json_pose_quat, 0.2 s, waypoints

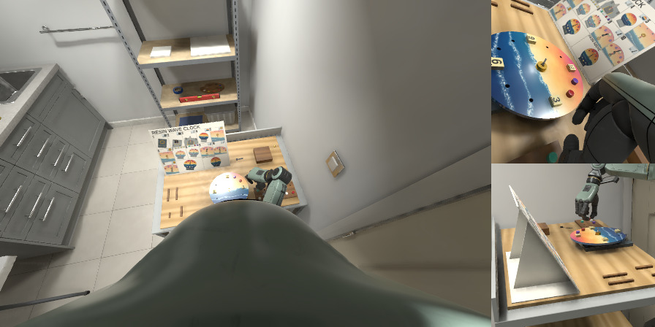R 505 -72 80, 0 0 -100, 66 75 0, 8, tips 22 37 129, 24 76 131, 8 52 89, -13 48 80. Base. Camera 99 -3 968, 53 -2 -85, -4 -100 0
{"arm": {"position": [0.505, -0.072, 0.080], "rotation": [0.002, 0.355, 0.935, 0.000], "gripper": 0.008, "thumb": [0.022, 0.037, 0.129], "index": [0.024, 0.076, 0.131], "middle": [0.008, 0.052, 0.089], "ring": [-0.013, 0.048, 0.080]}, "base": [0.000, 0.000, 0.000]}

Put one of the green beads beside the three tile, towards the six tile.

{"arm": {"position": [0.494, -0.093, 0.051], "rotation": [0.001, 0.421, 0.907, 0.000], "index": [0.023, 0.076, 0.131], "middle": [0.008, 0.053, 0.089]}, "base": [0.000, 0.000, -0.001]}
